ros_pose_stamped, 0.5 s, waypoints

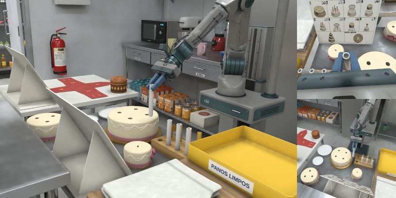R 657 74 254, 79 8 -60, 12 -99 1, 17. Base. Camera 1356 993 557, -57 -77 -29, -81 59 2
pose: {position: {x: 0.6575, y: 0.0736, z: 0.2542}, orientation: {x: -0.893, y: -0.055, z: -0.446, w: 0.020}}
gripper: {position: 0.0168}
base: {forward: 0.0000, left: 0.0000, turn_left: 0.000}

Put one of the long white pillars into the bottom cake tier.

pose: {position: {x: 0.6911, y: -0.0220, z: 0.2467}, orientation: {x: -0.888, y: -0.110, z: -0.444, w: 0.048}}
gripper: {position: 0.0001}
